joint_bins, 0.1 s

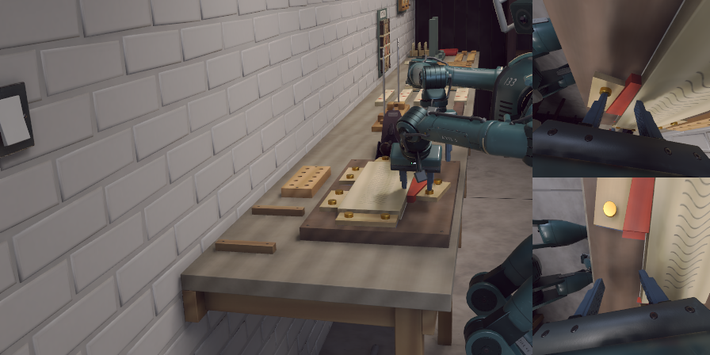R joints 97 4 -84 107 -81 94 1, 304 65 84, 0 1 -100, 97 23 0, 61. L joints 114 90 -113 127 120 -69 -59, 330 253 67, 3 -59 -81, 100 0 4, 48. Torso joints 254. Base. Camera 187 1795 523, 31 -91 -27, -95 -30 -6

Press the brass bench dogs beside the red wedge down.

127 148 129 142 128 129 124 140 130 127 131 130 130 126 133 111 128 128 128 128
